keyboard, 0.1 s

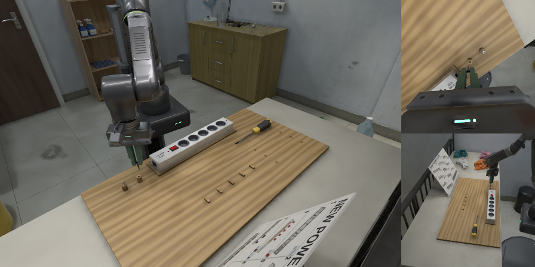R -204 456 516, 0 100 0, -100 0 -8, 8. Base. Camera 556, -2 58 82, 100 3 0

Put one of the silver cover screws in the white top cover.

> d13 r7 w12 q10 x8
